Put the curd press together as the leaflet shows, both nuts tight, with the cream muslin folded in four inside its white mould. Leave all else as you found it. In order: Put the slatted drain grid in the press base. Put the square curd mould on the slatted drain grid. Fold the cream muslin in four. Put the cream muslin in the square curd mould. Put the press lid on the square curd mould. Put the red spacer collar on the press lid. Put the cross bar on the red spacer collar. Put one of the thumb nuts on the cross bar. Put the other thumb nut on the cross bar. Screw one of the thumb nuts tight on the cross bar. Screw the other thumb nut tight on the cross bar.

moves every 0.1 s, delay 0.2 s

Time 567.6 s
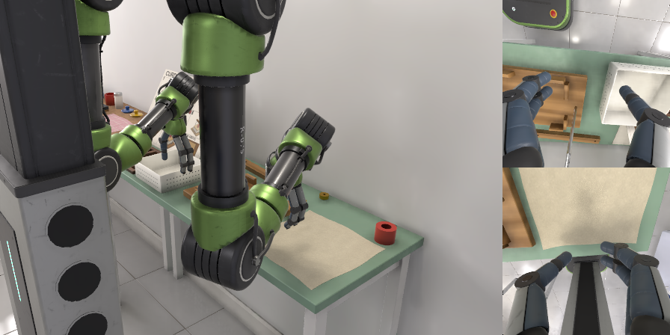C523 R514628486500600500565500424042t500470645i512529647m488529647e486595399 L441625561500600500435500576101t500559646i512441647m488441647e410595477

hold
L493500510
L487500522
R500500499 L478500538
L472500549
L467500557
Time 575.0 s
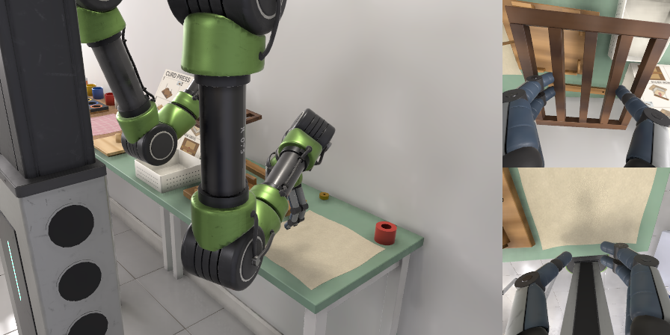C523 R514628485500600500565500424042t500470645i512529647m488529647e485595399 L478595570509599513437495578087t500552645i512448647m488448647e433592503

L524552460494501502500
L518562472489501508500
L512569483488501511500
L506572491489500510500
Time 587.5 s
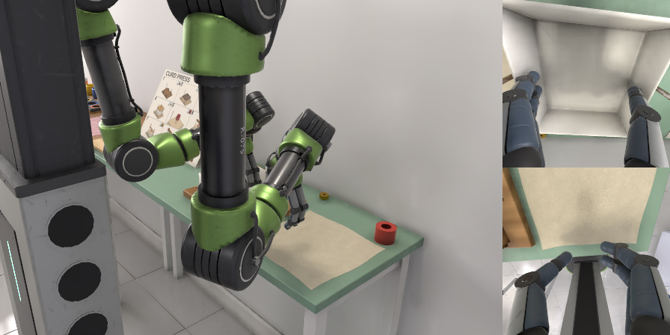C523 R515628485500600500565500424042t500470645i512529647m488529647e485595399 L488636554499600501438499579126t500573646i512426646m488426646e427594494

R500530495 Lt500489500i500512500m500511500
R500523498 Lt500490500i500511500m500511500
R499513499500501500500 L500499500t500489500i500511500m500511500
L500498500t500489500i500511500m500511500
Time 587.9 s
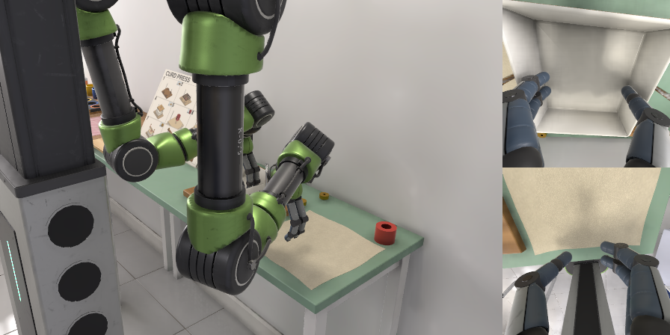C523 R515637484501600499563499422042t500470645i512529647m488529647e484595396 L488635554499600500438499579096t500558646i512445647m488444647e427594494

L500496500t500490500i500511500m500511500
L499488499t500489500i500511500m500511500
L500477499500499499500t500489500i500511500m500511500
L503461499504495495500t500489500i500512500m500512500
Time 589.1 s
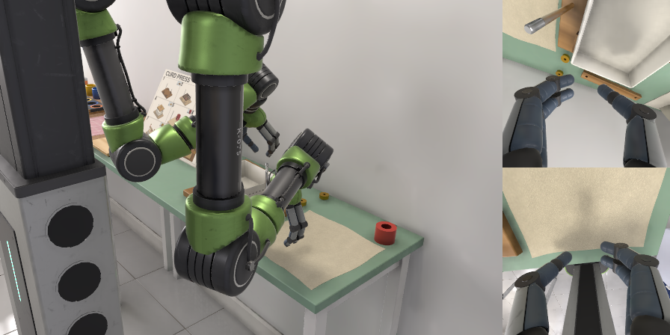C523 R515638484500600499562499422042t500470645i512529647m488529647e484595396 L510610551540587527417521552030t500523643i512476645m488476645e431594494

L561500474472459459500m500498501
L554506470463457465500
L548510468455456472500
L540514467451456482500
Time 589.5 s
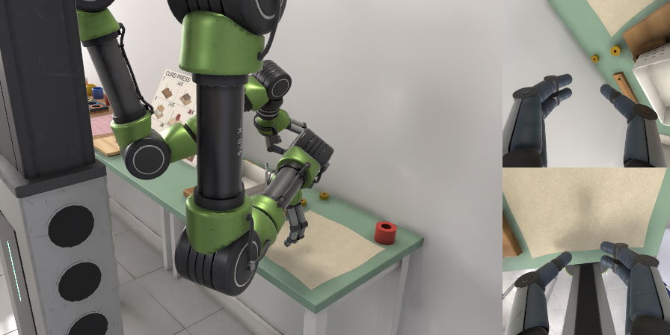C523 R515638484500600499562499422042t500470645i512529647m488529647e484595396 L531609544563571532424565506042t500530645i512471646m488471647e436593495

L535516467448455490500
L530517467449454501500
L527518468451453511500
L525517470457453523500
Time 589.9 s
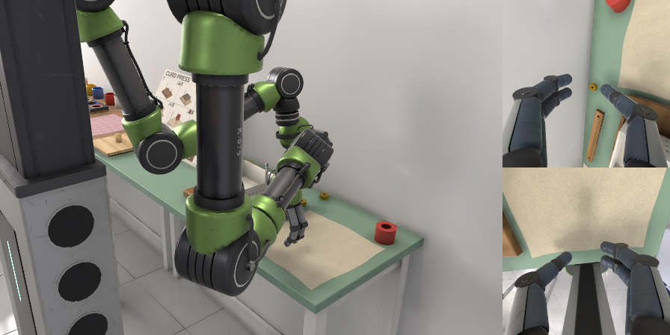C523 R515638484500600499562499422042t500470645i512529647m488529647e484595396 L545614533558578523453555431042t500530645i512471646m488471647e444590499

L524516472462454531500
L523515473469454537500
L521517475476452537500
L518527477483447527500
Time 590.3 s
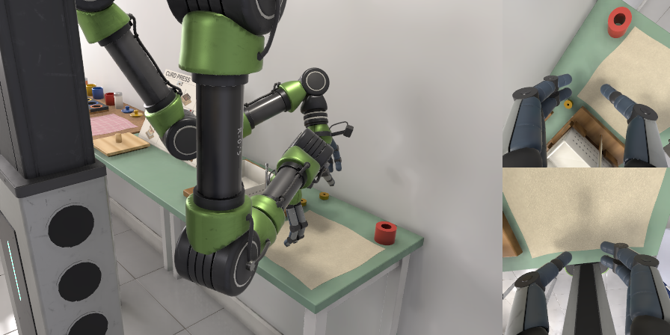C523 R515638484500600499562499422042t500470645i512529647m488529647e484595396 L551620525526596509483514403042t500530645i512471646m488471647e461582505

L514538478490441515500
L508545484496444505500
L504543490499453500500
L501531496500470498500
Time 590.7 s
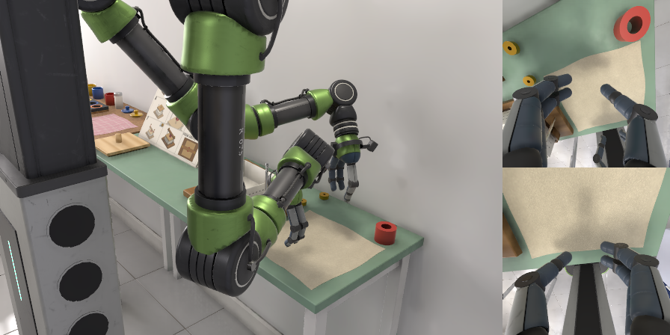C523 R515638484500600499562499422042t500470645i512529647m488529647e483595396 L556630518498600501540501408042t500530645i512471646m488471647e468577505

L500518499500484498500
R500500500 L499507501
hold
hold
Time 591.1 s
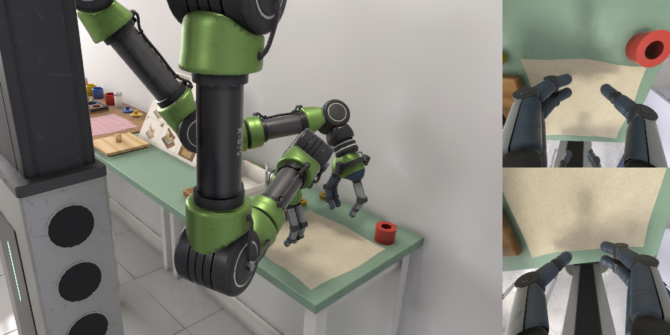C523 R515638484500600499562499422042t500470645i512529647m488529647e484595396 L557638517499600500562500422042t500530645i512471646m488471647e464580503

hold
hold
hold
R499499501 L499499501
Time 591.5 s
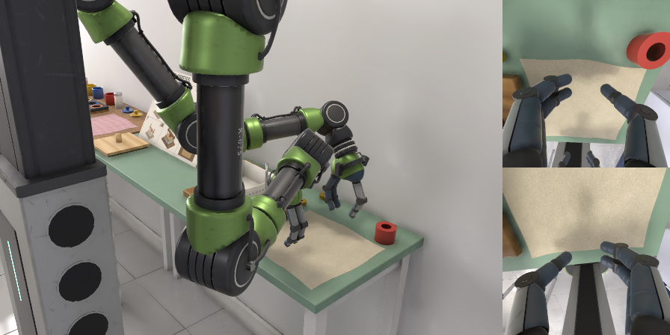C523 R515638484500600499562499422042t500470645i512529647m488529647e483595396 L556638517500600500563500422042t500530645i512471646m488471647e464581503

hold
hold
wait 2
R498510499 L498509499501500500500
R498521499 L498520499
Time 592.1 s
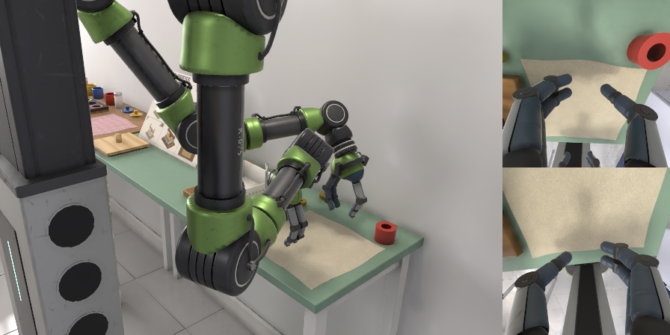C523 R515638484500600499562499422042t500470645i512529647m488529647e484595396 L556638517500600500563500422042t500530645i512471646m488471647e464581503

R498531499 L497530498
R498534499 L498533499
R499530499 L498529499
R499523499 L499522499
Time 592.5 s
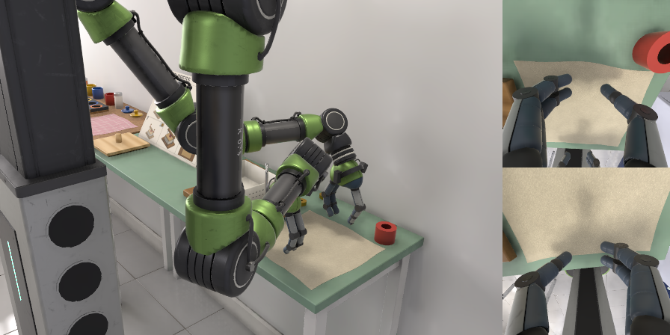C523 R515647484500600499562499422042t500470645i512529647m488529647e483595395 L556647517499600501563501422042t500530645i512471646m488471647e464580503

R499513499 L499513499
hold
hold
hold
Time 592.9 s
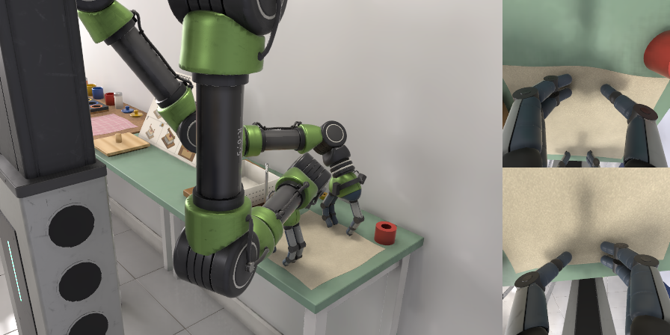C523 R515652484500600499562499422042t500470645i512529647m488529647e483595395 L556652517499600501563501422042t500530645i512471646m488471647e465580503

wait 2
Rt500504500i500496500m500496500 Lt500496500i500503500m500504500
R500501500t500505500i500495500m500495500 L499501500t500495500i500504500m500505500
R500502500i500495500m500495500 Lm500505500
Rt500505500i500495500m500495500 Lt500495500i500504500m500505500
Rt500505500i500495500m500495500 L499502500t500496500i500504500m500505500
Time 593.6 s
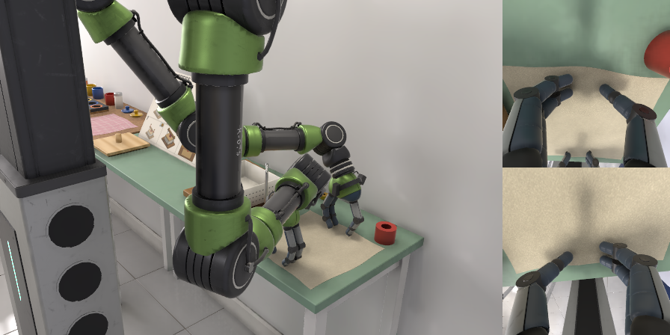C523 R514652484500600499562499422035t500473645i512525647m488525647e483595395 L556652517500600501563501422035t500527645i512474646m488475647e465580503

R499502499i500495500m500495500 Lt500496500i500504500m500505500
Rt500504500i500495500m500495500 Lt500496500i500504500m500505500
R499503499t500504500i500495500m500495500 Lt500496500i500504500m500505500
Rt500504500i500495500m500495500 L498501500t500496500i500504500m500505500
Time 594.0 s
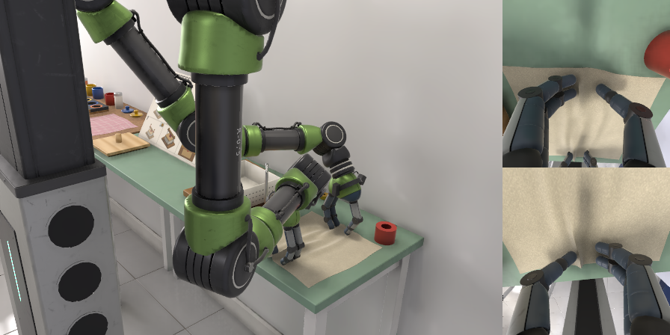C523 R515652484500600500562500422025t500478645i512520647m488520646e483595395 L556652517500600501563501422026t500522645i512478646m488480646e465580503

R499502499t500504500i500495500m500495500 Lt500496500i500504500m500505500
Rt500504500i500495500m500496500 Lt500496500i500504500m500505500
Ri500496500m500496500 L499502500i500504500m500504500
Rt500503500i500495500m500496500 Lt500497501i500504501m500504501
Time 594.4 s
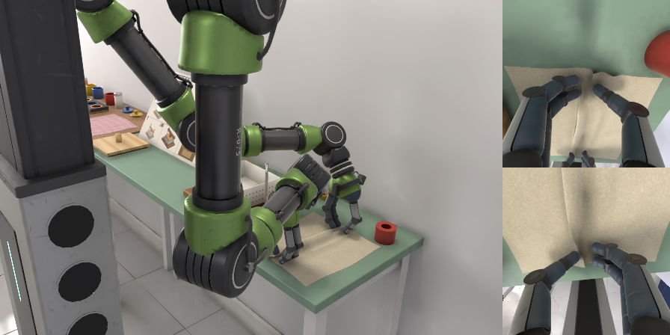C523 R514652484500600500562500422014t500483645i512514646m488514646e483595395 L556652517500600501563501422016t500517645i512483646m488485646e464580503

Rt500503501m500496501 Lt500497501i500504501m500504501
Rt500503501i500496501m500496501 L499501500t500497500i500504500m500504500
Rt500503500i500496500m500496500 Lt500495500i500505500m500506500
R500503500t500504500i500495500m500495500 Li500505500m500505500
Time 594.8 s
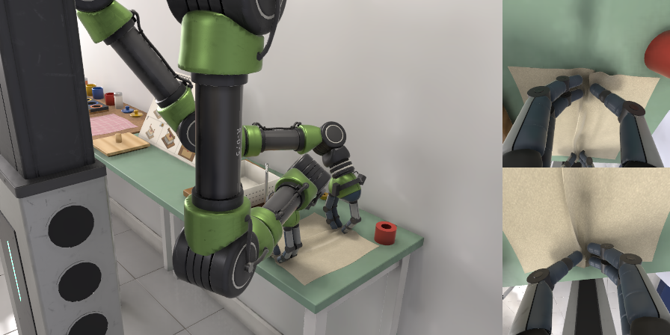C523 R514652484500600500562499422004t500488645i512509647m488509647e483595395 L556652517500600501563501422006t500513645i512488647m488491647e465580503

Rt500504500i500495500m500495500 Lt500496500i500505500m500505500
Rt500504500i500495500m500495500 Lt500495500i500505500m500506500
R499502499t500499500i500494500m500494500 Lt500495500i500505500
Rt500505498i500495498m500495498 Lt500499500i500505500
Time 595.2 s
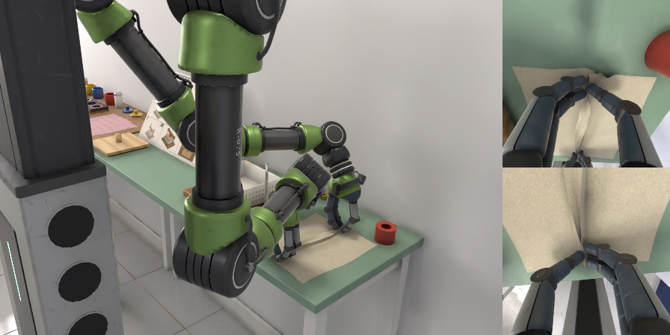C523 R515652484500600500562500422000t500489646i512506647m488506647e483595395 L556652517500600501563501422000t500510646i512493647m488495647e465580503

Rt500511495i500491496m500492496 Lt500500499i500505500m500502499
Rt500516493i500489494m500489494 Lt500494498i500503499m500506498
Rm500489495 L499502500t500488496i500506497m500509496
L499501499t500484493i500509495m500512494
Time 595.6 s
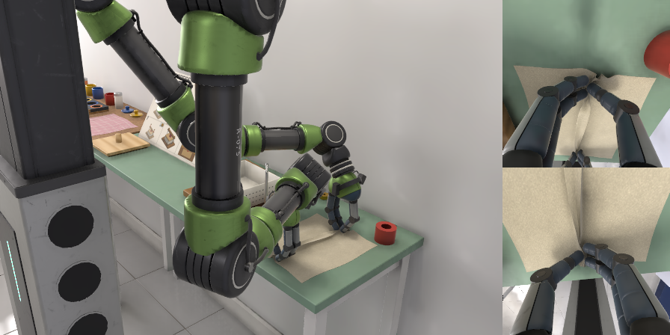C523 R515652484500600500562499422000t500489646i512504647m488504647e483595395 L556651517500600501563501422000t500510646i512496647m488496648e465580503

Lt500484493
Lm500513494
R499503499 L499502500t500485493
hold
R499502499
hold
R499503499
hold
L499501500
R499502499
L499502500
hold
R499503499
hold
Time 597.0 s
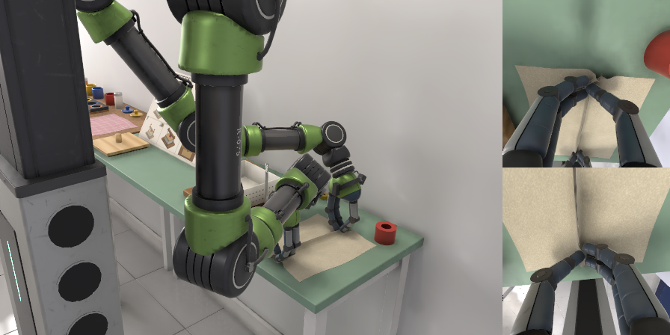C523 R515652484500600500562499422000t500489645i512504647m488504647e483595395 L556652517500600501563501422000t500508646i512496647m488496647e465580503

hold
R501495501 L497494498
R503487502 L495486497
R503479503 L495477497
R502475502 L496474497
R500480500 L498479498
hold
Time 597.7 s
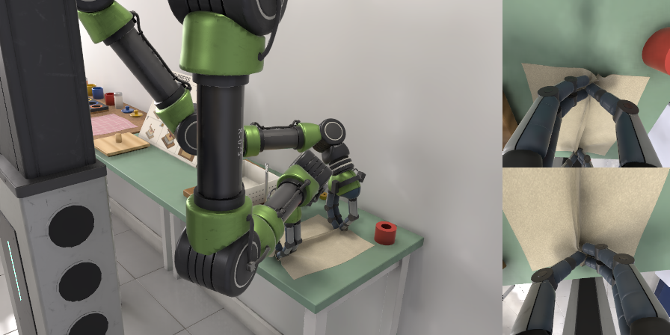C523 R516648485500600499562499422000t500490645i512503646m488504647e484595396 L555647516500600501563501422000t500508646i512496647m488497647e462582502

hold
hold
hold
R499499500
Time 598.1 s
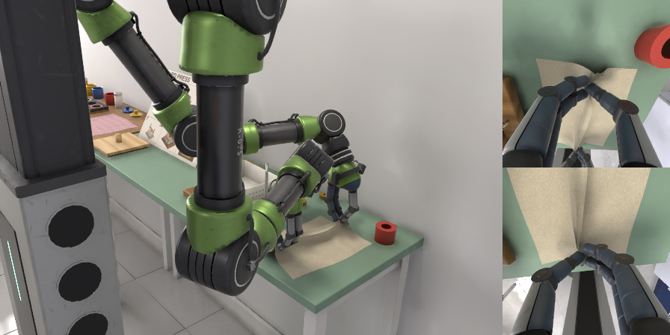C523 R516644484500600499562499422000t500490645i512503646m488504647e484595396 L555644516500600501563501422000t500508646i512496647m488497647e462582502

hold
R499493500 L499493499
R500482499 L499482499
R502469496 L502469497
R506457491500499499500 L505457492
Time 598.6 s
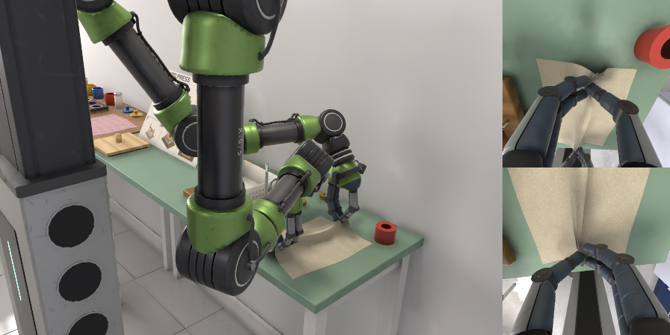C523 R516643485500600499562499422000t500490645i512503646m488504647e484595396 L555643516500600501563501422000t500508646i512496647m488497647e462582502

R512451484500498500500 L511452486500499500500
R518451477500498500500 L516452479500498500500
R522457473500498500500 L519459476
R521466474500498500500 L519466477499498500500
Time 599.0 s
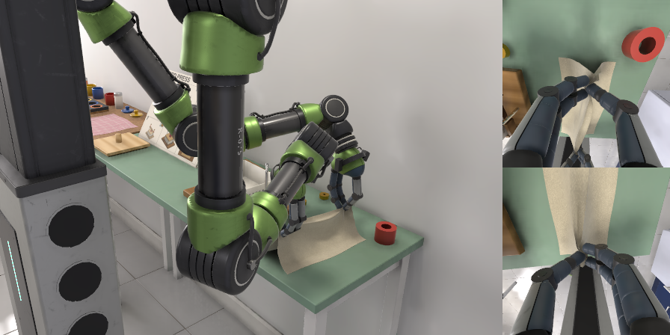C523 R518630482501600500563499423000t500490645i512503646m488504647e484595398 L557630513500600501563501422000t500508646i512496647m488497647e464581501

R516476479 L514477482
L509486489
L503494495500499500500
R500498498
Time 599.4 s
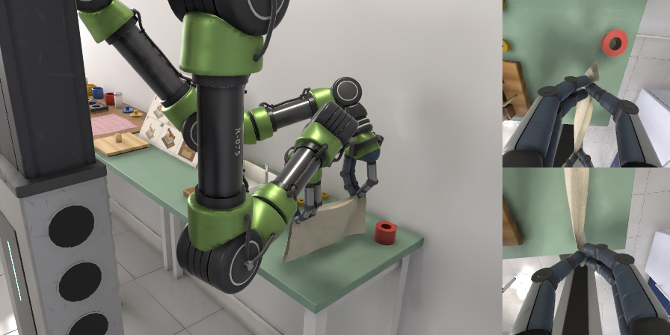C523 R525620474500600501565500424000t500490645i512503646m488504647e484595399 L563620507500600500564500424000t500508646i512496647m488497647e469578500

hold
hold
hold
hold
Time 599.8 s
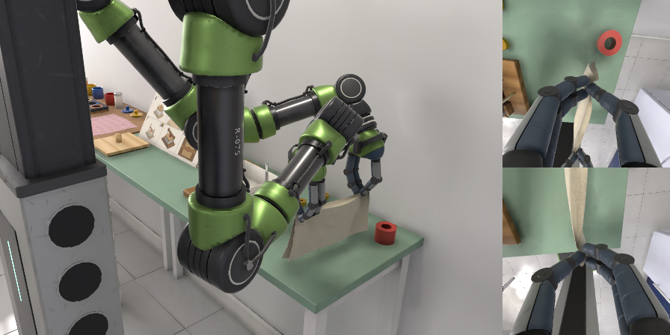C523 R525619473500600500565500424000t500490645i512503646m488504647e484595399 L563619506500600500565501424000t500508646i512496647m488497647e469578499

hold
hold
hold
hold
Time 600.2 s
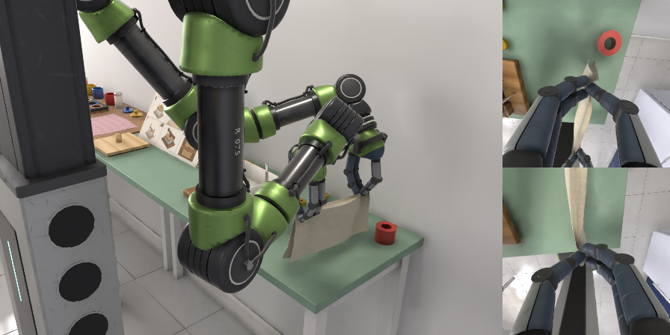C523 R525619473500600500565500424000t500490645i512503646m488504647e484595399 L564619506500600500565501424000t500508646i512496647m488497647e469578499

hold
hold
hold
hold
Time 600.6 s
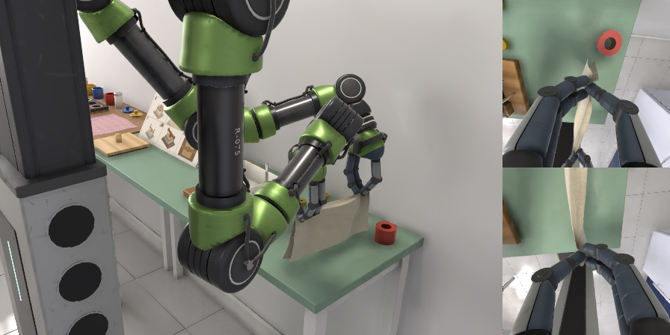C523 R525619473500600500565500424000t500490645i512503646m488504647e484595399 L563619506500600500565501424000t500508646i512496647m488497647e469578499

R496511503500499500500 L496510503
R493522508 L492521507
R485533516 L484532516
R478536525500500500500 L477536524
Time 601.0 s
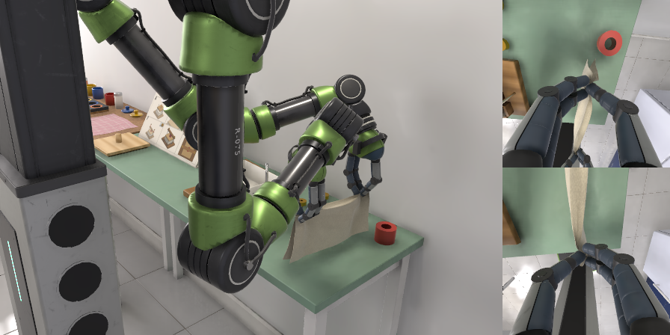C523 R524623475500600500565500424000t500490645i512503646m488504647e484595399 L562623507500600500565501424000t500508646i512496647m488497647e468578500

R471535532 L471536532
R467532537 L467533537500500499500
R466529539 L466529539
R466527539 L466526538
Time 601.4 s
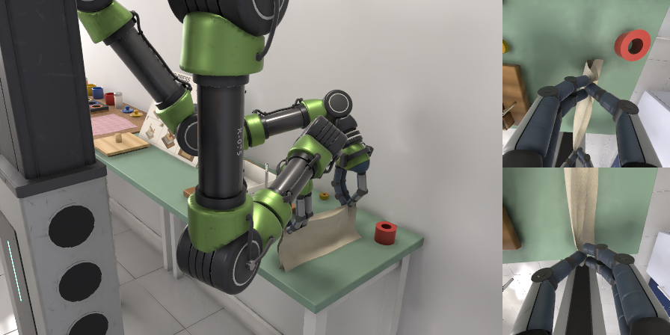C523 R517633483500600499565499424000t500490645i512503646m488504647e484595398 L555633515500600500565500424000t500508646i512496647m488497647e462582502

R467524536 L468524536
R470522534 L470522533
R473519529 L474519529
R478516524 L478516525
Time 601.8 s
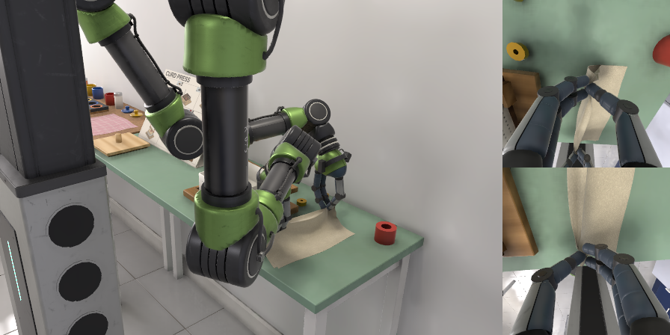C523 R507641495500600499565499424000t500490645i512503646m488504647e487595402 L545641527500600500565500424000t500508646i512496647m488497647e455585505

R485510516 L485511516
hold
hold
hold
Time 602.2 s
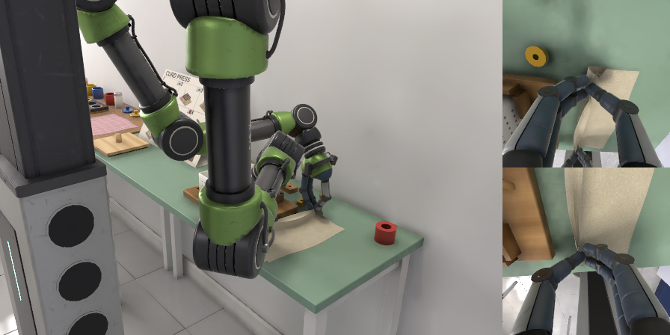C523 R501646501500600499565499424000t500490645i512503646m488504647e488595405 L539646534500600500565500424000t500508646i512496647m488497647e452586506

L499499500
hold
hold
hold
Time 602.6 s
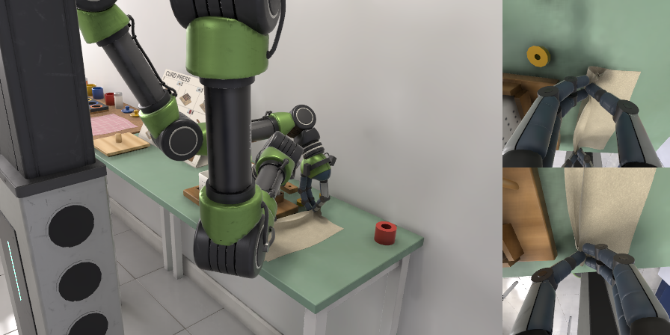C523 R501646501500600500565500424000t500490645i512503646m488504647e488595405 L539646534500600500565500424000t500508646i512496647m488497647e452586506

R503489493 L504488493
R507477486 L508477486
R513464478 L514463478
R517457473 L517456473
R521454468500501500500 L521453468
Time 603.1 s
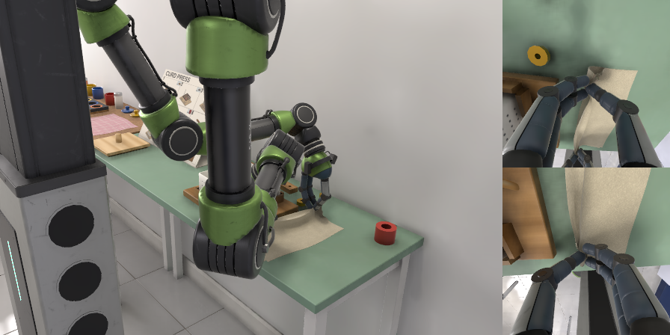C523 R503642499500600500565500424000t500490645i512503646m488504647e488595403 L541642532500600500565500424000t500508646i512496647m488497647e452586505

R525454465 L525454465499500501500
R529458461 L530458461
R533464458 L533463459
R536473455 L536472456
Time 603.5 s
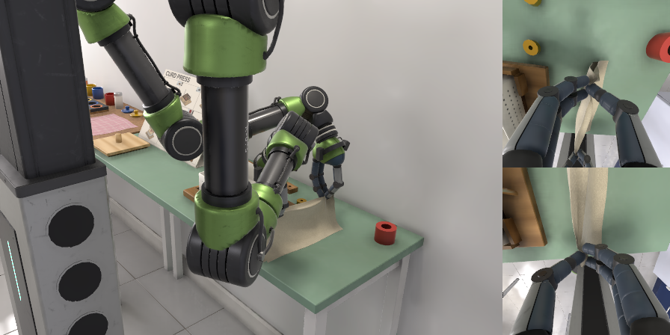C523 R509627490500600501565501424000t500490645i512503646m488504647e486595400 L548627522500600500565500424000t500508646i512496647m488497647e458584503

R538482454 L537481454
R538491453 L538490453
R538497453 L538496454
R535500457 L534499458
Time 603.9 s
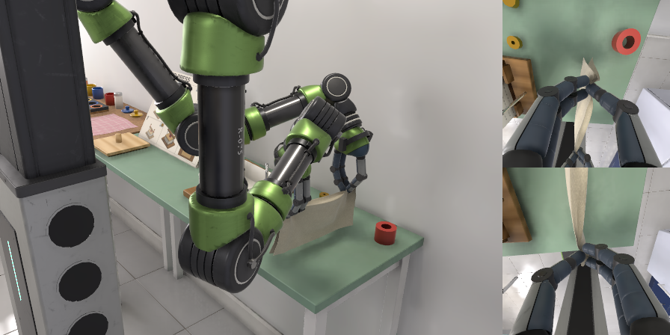C523 R521619476500600501565501424000t500490645i512503646m488504647e483595398 L559619508499600500565500424000t500508646i512496647m488497647e467579500

R530501464 L529500464
R519501476 L518500476
L509500487
hold
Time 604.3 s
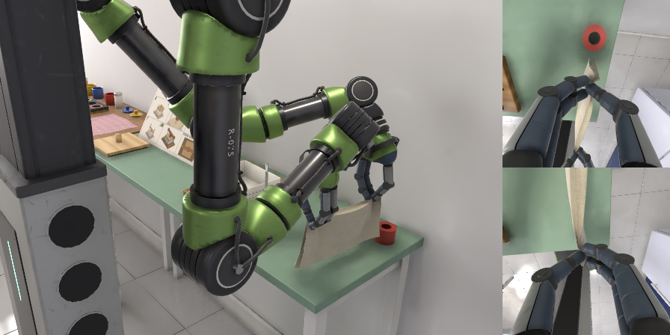C523 R532619463500600501565501424000t500490645i512503646m488504647e481595398 L570619495499600500565501424000t500508646i512496647m488497647e475574496

hold
L499499500500500499500
hold
hold
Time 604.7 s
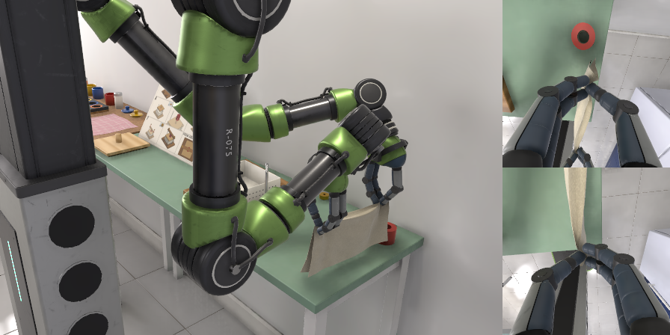C523 R534619461500600500565500424000t500490645i512503646m488504647e481595398 L572619493499600500565500424000t500508646i512496647m488497647e476573495

hold
hold
hold
hold
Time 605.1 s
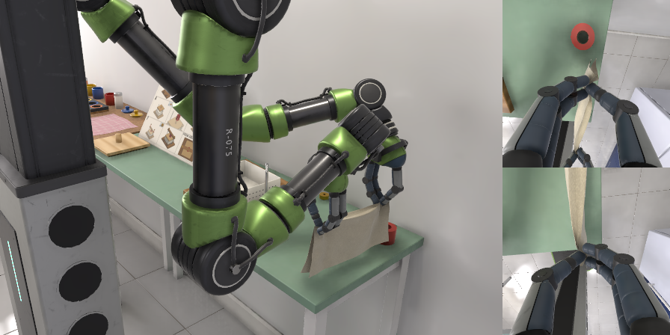C523 R534619461500600500565500424000t500490645i512503646m488504647e481595398 L572619493500600500565500424000t500508646i512496647m488497647e476573495

hold
hold
hold
hold
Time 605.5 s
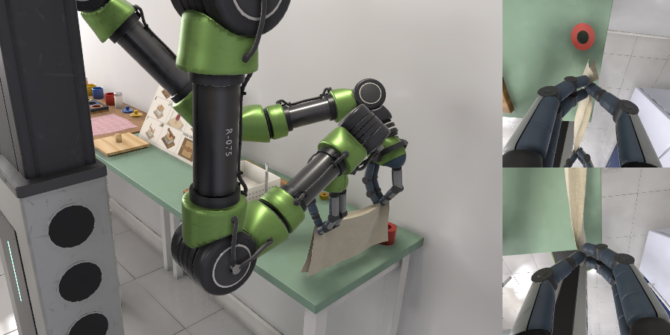C523 R534619461500600500565500424000t500490645i512503646m488504647e481595398 L572619493500600500565500424000t500508646i512496647m488497647e476573495

hold
R496511503 L495510504
R493522508500499500500 L491521508500500499500
R485532517 L484532517
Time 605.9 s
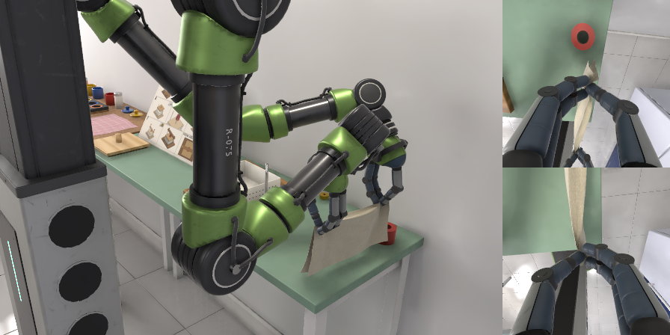C523 R534619461500600500565500424000t500490645i512503646m488504647e481595398 L572619493500600500565500424000t500508646i512496647m488497647e476573495

R478535526 L477535525
R471535533 L471535533
R467533537 L467533537
R465529539 L466530539
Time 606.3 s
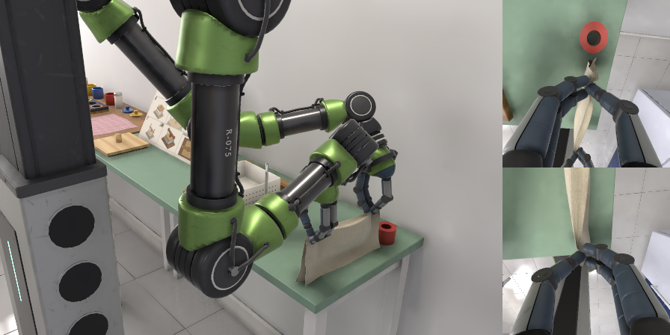C523 R528630467500600499565500424000t500490645i512503646m488504647e480595396 L566630500500600500565499424000t500508646i512496647m488497647e470578497

R465526538 L466527539
R467524537 L468524537501500500500
R470522534 L470522534
R473519530 L474520529
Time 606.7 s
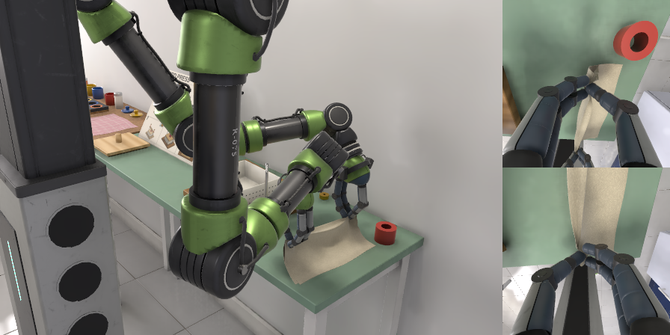C523 R518639479500600499565499424000t500490645i512503646m488504647e482595395 L556639512501600500565499424000t500508646i512496647m488497647e461582501

R478516525 L478516524
R485510516 L485511516
R492505509
hold
